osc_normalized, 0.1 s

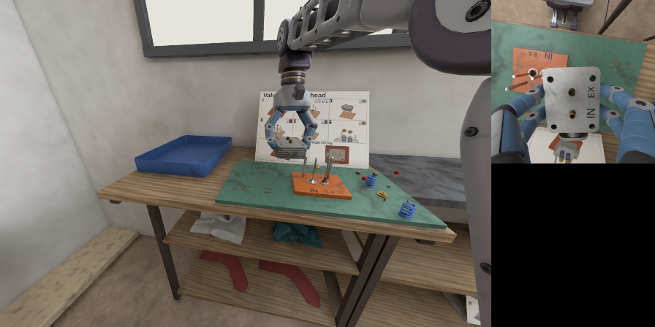R 775 170 129, -14 -2 -99, -16 99 0, 70, tips 18 -44 146, 18 42 146, -18 42 146, -18 -44 145. Base. Camera 314 207 261, 90 17 -40, 18 -98 0

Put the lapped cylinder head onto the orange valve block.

[-0.014, -0.053, 0.023, 0.005, -0.011, 0.208, 0.13, 0.000, 0.000, 0.000, 0.000, 0.000, 0.000, 0.000, 0.000, 0.000, 0.000, 0.000, 0.000, 0.000, 0.000, 0.000]
